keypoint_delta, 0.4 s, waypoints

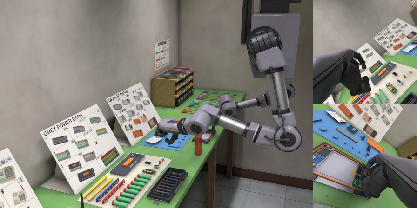R 294 747 1829, 0 100 0, -84 0 54, 0, tips 15 37 109, 21 54 110, 5 45 63, -12 42 56, -28 40 51. L 15 555 1285, -39 87 31, 68 50 -54, 10, tips 16 -29 108, 22 -64 110, 5 -43 74, -11 -40 66, -27 -37 59. Base. Camera 758, -1 30 96, 100 2 0

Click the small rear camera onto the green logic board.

R500500500504500498496500502t501496500i501506500m500498508r500498507l501498506 L500500501504502497498498502t500502500i500500500m500500500r500500500l500499500 B500500501
